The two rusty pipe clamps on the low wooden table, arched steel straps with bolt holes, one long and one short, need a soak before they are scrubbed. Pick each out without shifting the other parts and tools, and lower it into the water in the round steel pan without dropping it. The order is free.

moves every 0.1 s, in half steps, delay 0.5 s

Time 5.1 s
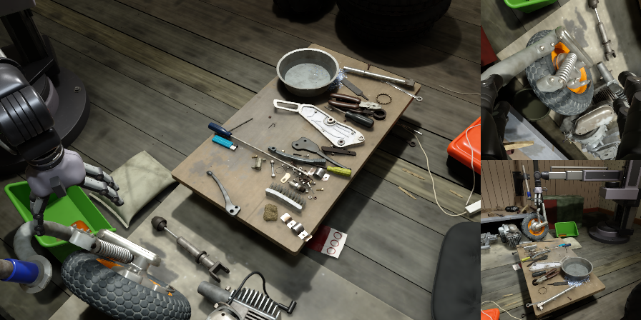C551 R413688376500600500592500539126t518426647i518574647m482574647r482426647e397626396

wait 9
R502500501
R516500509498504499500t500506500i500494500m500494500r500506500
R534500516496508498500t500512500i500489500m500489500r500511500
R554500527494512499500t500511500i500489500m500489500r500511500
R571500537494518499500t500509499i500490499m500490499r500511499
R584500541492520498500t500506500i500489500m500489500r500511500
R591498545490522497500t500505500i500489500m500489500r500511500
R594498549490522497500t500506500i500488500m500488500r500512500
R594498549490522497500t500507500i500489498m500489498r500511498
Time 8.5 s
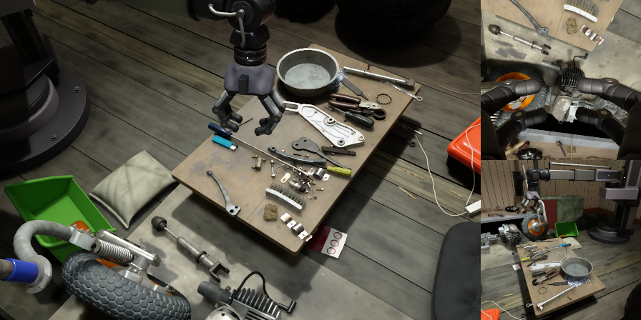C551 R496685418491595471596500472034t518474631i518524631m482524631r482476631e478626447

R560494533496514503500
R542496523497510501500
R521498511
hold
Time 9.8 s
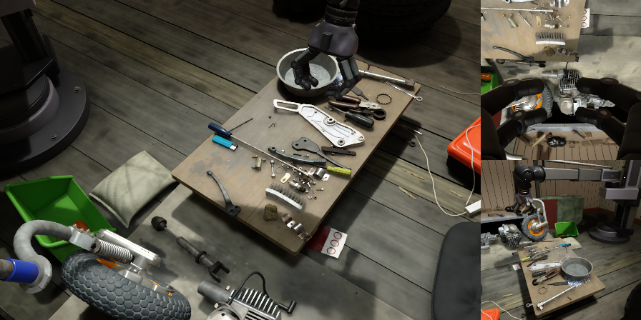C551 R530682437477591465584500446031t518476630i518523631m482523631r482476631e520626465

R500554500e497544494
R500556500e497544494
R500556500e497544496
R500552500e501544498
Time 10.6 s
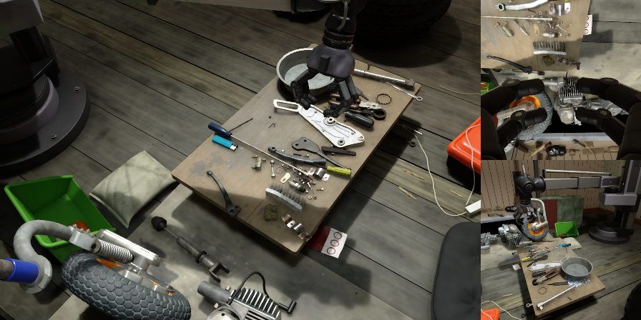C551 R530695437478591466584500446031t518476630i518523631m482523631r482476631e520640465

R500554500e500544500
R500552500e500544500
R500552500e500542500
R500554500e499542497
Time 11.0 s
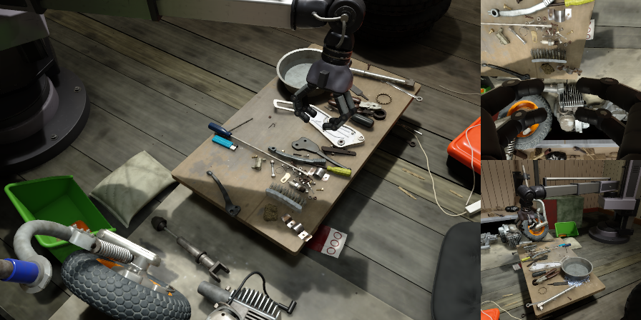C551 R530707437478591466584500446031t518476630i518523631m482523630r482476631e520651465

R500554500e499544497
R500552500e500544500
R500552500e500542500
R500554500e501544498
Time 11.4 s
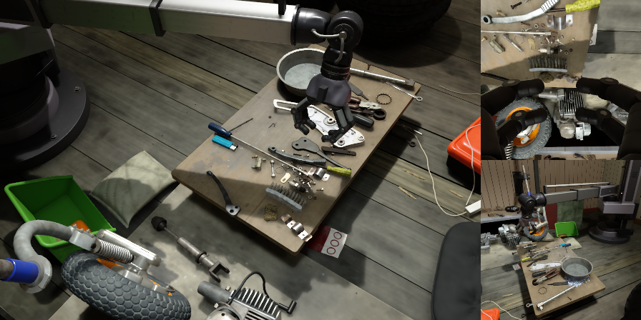C551 R530716437478591466584500446031t518476630i518523631m482523631r482476631e520661465

R500554500e499544497
R500552500e501542498
R500554500e500544500
R500552500e500544500
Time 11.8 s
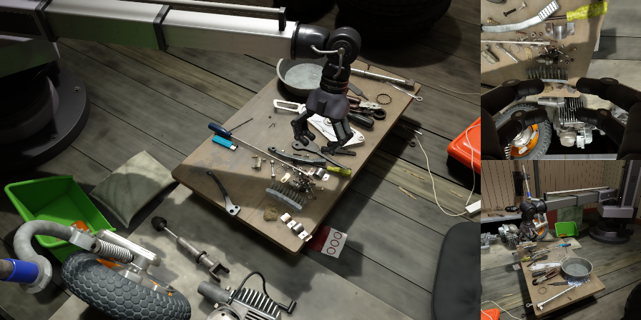C551 R530727437478591466584500446031t518476630i518523631m482523631r482476631e520670465

R500546500e502542501
R500538500e504542505
R500526500e503528504
R500514500e502514501
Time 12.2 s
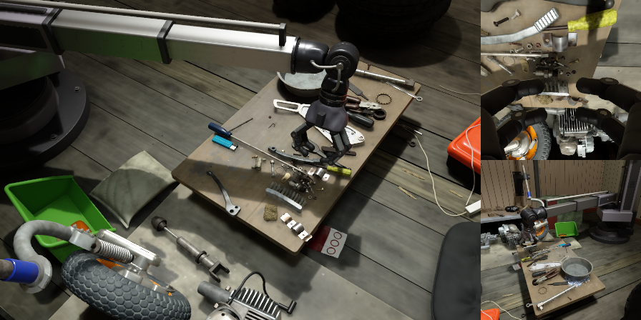C551 R530735437478591466584500446031t518476630i518523631m482523631r482476631e520680465

hold
hold
hold
hold
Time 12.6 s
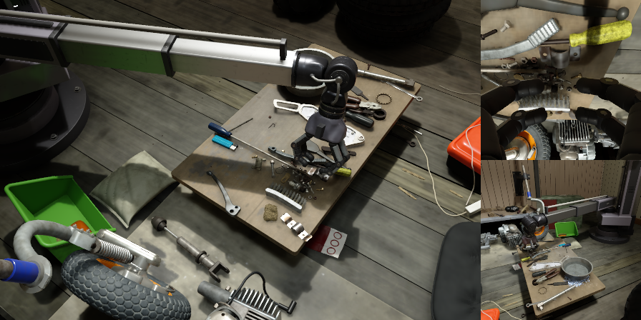C551 R530746437477591465584500446031t518476630i518523631m482523631r482476631e520690465

hold
R500502500
R500504500
R500506500
R500506500
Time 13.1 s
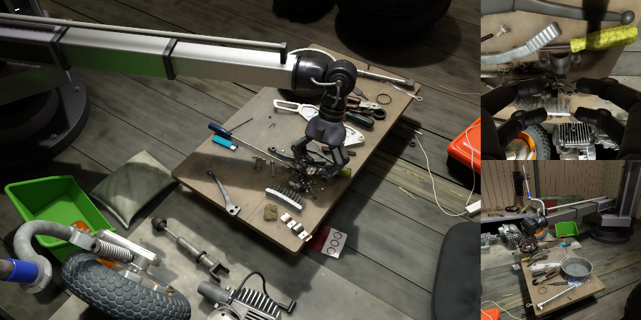C551 R530748437477591465584500446031t518476630i518523631m482523631r482476631e520692465

R500506500
R500506500
R500508500
R500510500
R500510500
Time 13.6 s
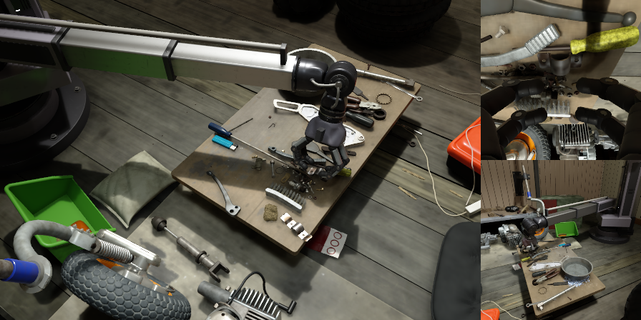C551 R530749437477591465584500446031t518476630i518523631m482523631r482476631e520693465

R500510500
R500510500
R500510500
R500510500
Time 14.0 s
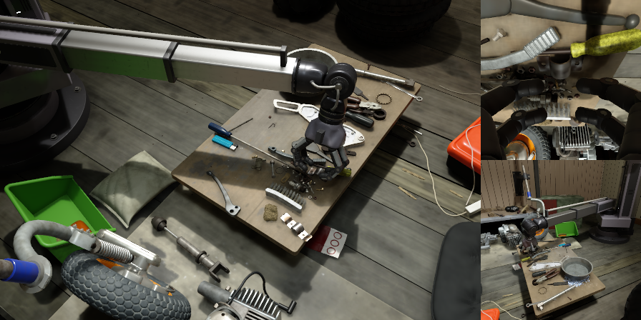C551 R530750437477591465584500446031t518476630i518523631m482523631r482476631e520694465

R500510500
R500510500
R500508500
R500508500
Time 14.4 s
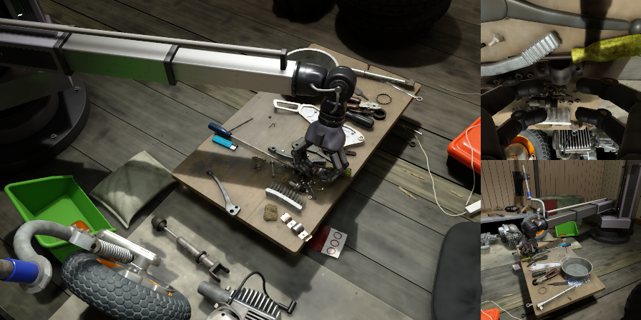C551 R530753437477591465584500446031t518476630i518523631m482523631r482476631e520697465

R500508500
R500508500
R500508500
R500500500
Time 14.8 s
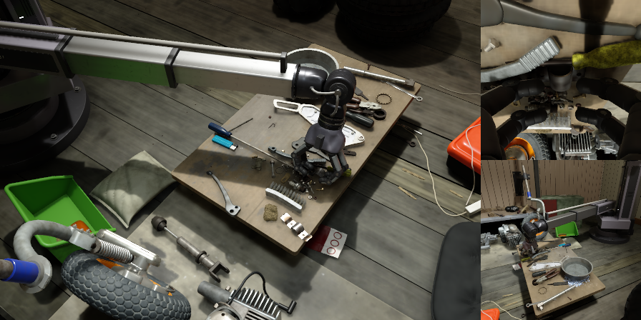C551 R530755437477591465584500446031t518476630i518523631m482523631r482476631e520699465

Rt500500501
Ri500502502
Ri500501501
hold
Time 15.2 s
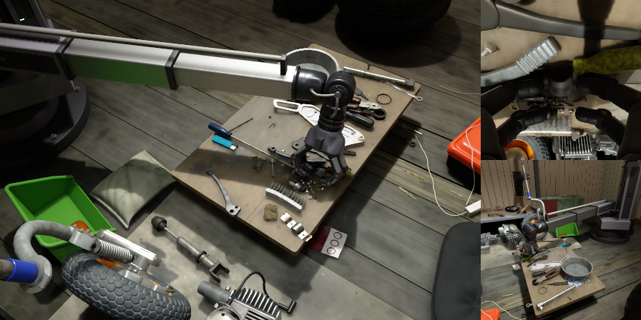C551 R530756437477591465584500446031t518476630i518523630m482523630r482476631e520700465

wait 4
Rt500499501i500501501
hold
hold
Rt500505500i500496501m500495500r500505500
Ri500495500
Rm500495500r500505500
Rt500498500i500495500m500495500r500505500
Ri500496500m500495500r500505500
Ri500495500m500495500r500505500
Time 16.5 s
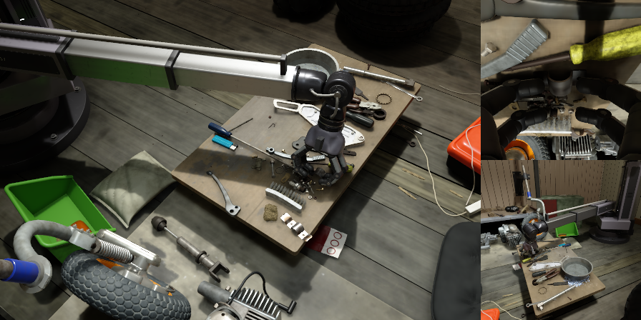C551 R530756437477591465584500446031t518477631i518523630m482523631r482476631e520700465

Ri500495500m500495500r500505500
Ri500500501m500495500r500505500
Ri500501500m500495500r500505500
Rm500495500r500505500
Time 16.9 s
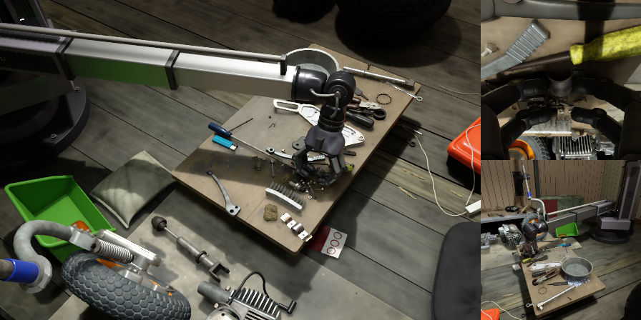C551 R530756437477591465584500446022t518481630i518518630m482518630r482482631e520700465

Rm500495500r500505500
Rm500495500r500505500
Rt500505499i500496499m500498498r500503498
Rt500508498i500492496m500495495r500506495
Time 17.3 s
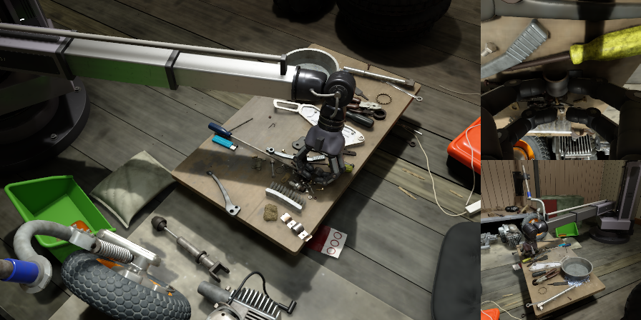C551 R530756437477591465584500446021t518478630i518514631m482512631r482488631e520700465

Ri500493497m500495496
Ri500492496m500495497
Ri500490496m500494497r500505497
Rt500507497i500489495m500493496r500506496
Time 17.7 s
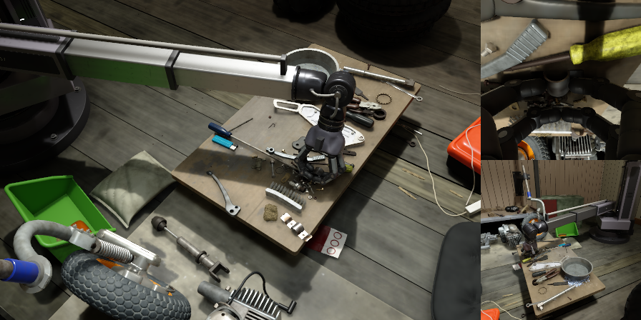C551 R530756437477591465584500446021t518478630i518516630m482507631r482493631e520700465

Ri500489494r500507496
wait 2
R500496500
R500484500e500484500
R500466500i500490495m500494497r500506497e500468500
R500452500t500504498i500493497m500497498r500503498e501458503
R500444500i500494497m500498499r500502499e504454505
R500444500e503456506
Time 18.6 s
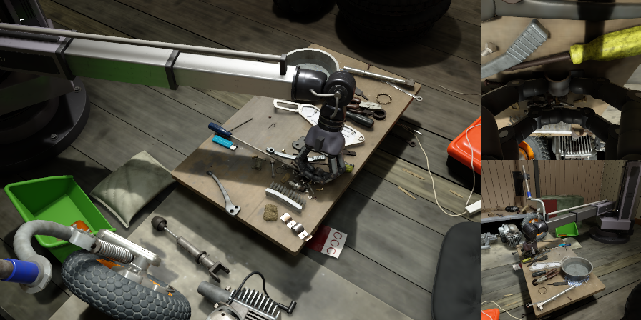C551 R530756437477591465584500446020t518480630i518516631m482506629r482494629e520700465

R500446500e503456504
R500448500e502456501
R500456500e497456496
R500472500e496468495
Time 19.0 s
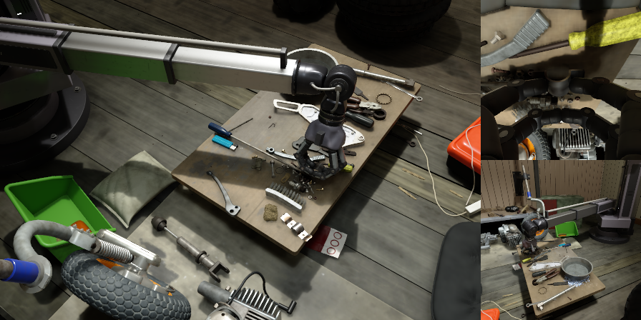C551 R530750437477591464584500446019t518480631i518516631m482506629r482494629e520694466

hold
hold
hold
hold
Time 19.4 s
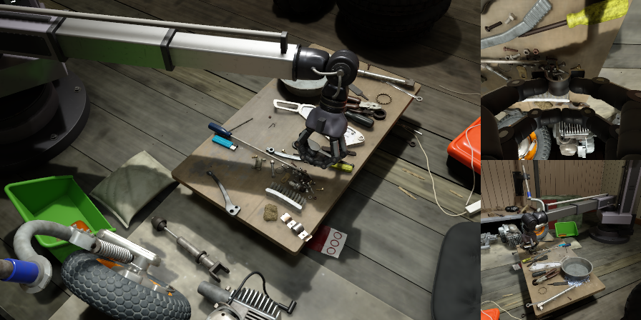C551 R530739437476590463584500446020t518480631i518516631m482506629r482494629e521684466

R501500507500494500500
R500500516500486500500
R501500528500478500500
R500500537502470501500
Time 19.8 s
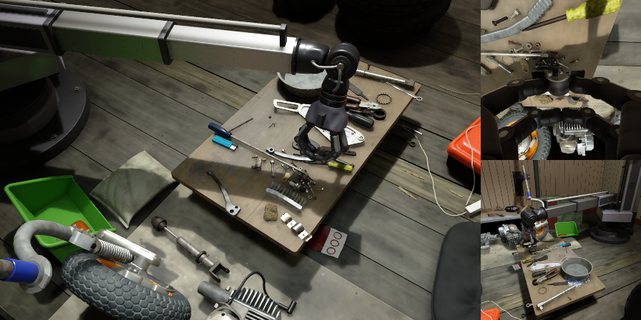C551 R530736437477591465584500446020t518480631i518516631m482506629r482494629e520680465

R502500542503464499500
R501502544503462499500
R501502548503462499500
R503502549503462499500
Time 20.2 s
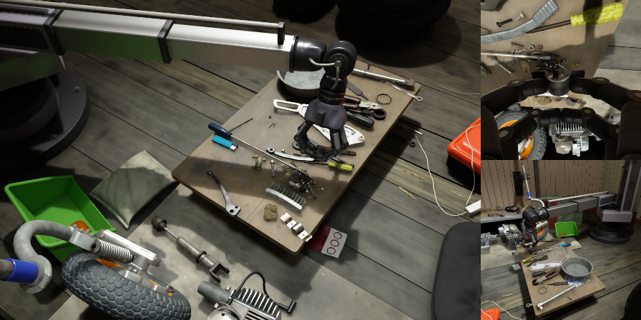C551 R530736439480591463587500452020t518480631i518516631m482506629r482494629e519680467

R504502548503462499500
R504502548503462499500
R501502548503462499500
R501502548503462499500
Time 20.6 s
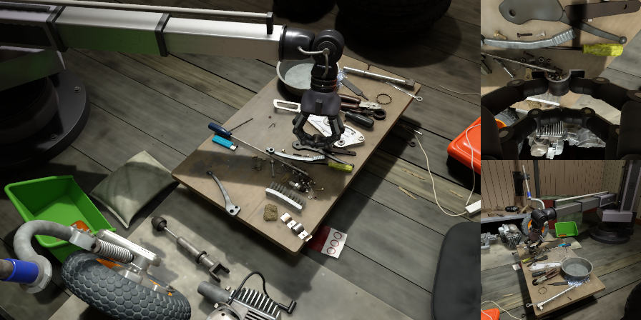C551 R531736449490591460597501477020t518480631i518516631m482506629r482494629e514680477

R503502549503462499500
R503502549502462501500
R503502549502462501500
R502502551504462502500
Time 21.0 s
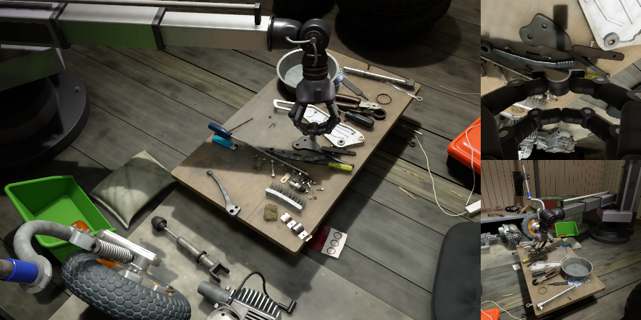C551 R532737460502592461600500506020t518480631i518516631m482506629r482494629e507680487

R501502548504462502500
R502502551502460501500
R501500553502460501500
R501502553502462501500
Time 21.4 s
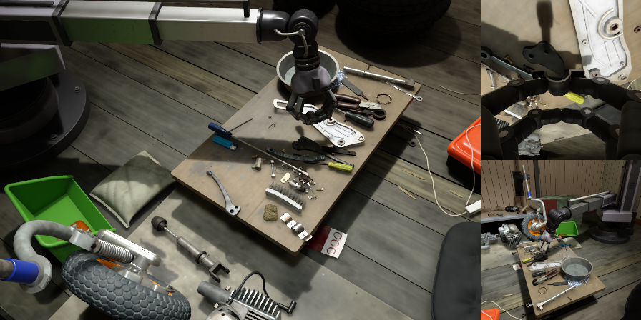C551 R533737469512593464595500531020t518480631i518516631m482506629r482494629e501680495

R502502551502462501500
R501502553504462502500
R501500553504462502500
R501502553502462501500
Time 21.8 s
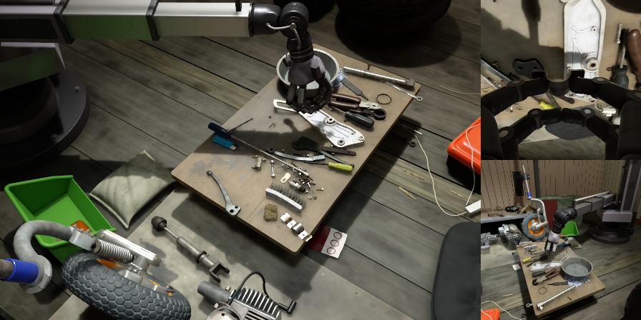C551 R533738482521593471579501561020t518480631i518516631m482506629r482494629e496680502

R500502550502462501500
R499502552501462503500
R499500552501464503500
R498500554501462503500
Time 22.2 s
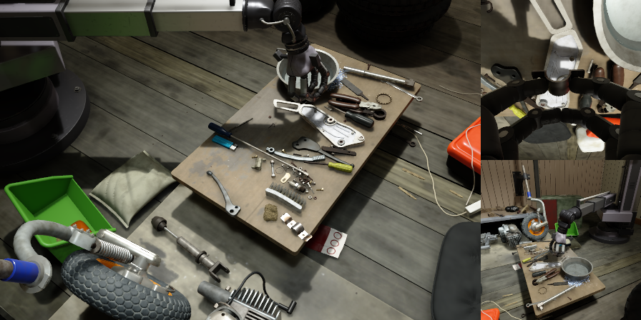C551 R534738494527594480559500581020t518480631i518516631m482506629r482494629e492680508

R498502554501462503500
R498502554501462503500
R498502554501462503500
R496502553501462503500
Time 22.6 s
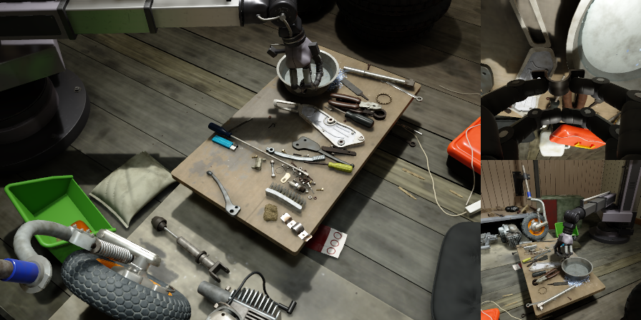C551 R534738504531594488536500593020t518480631i518516631m482506629r482494629e490680513

R497502551502464501500
R497502544502468501500
R499500536501474503500
R499500527499482502500
